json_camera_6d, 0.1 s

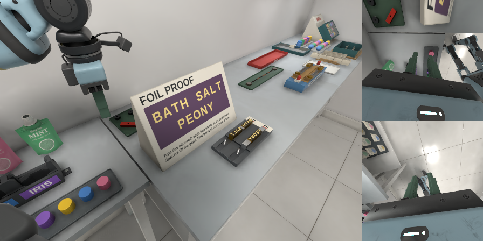R 437 205 156, -2 76 65, 63 51 -58, 26. L -187 -28 402, -1 77 64, 48 56 -68, 26. Base. Head 21 40. Camera 1242, 0 -76 -65
{"right": {"position": [0.437, 0.205, 0.156], "rotation": [0.773, -0.405, 0.488, 0.634, 0.512, -0.579], "gripper": 0.026}, "left": {"position": [-0.187, -0.028, 0.402], "rotation": [0.877, -0.301, 0.373, 0.480, 0.560, -0.675], "gripper": 0.026}, "base": [0.000, 0.000, 0.000], "head": [0.367, 0.705]}

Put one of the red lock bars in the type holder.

{"right": {"position": [0.437, 0.205, 0.156], "rotation": [0.773, -0.405, 0.489, 0.634, 0.511, -0.580], "gripper": 0.026}, "left": {"position": [-0.209, -0.026, 0.451], "rotation": [0.947, -0.201, 0.250, 0.321, 0.611, -0.723], "gripper": 0.026}, "base": [0.000, 0.000, 0.000], "head": [0.366, 0.705]}
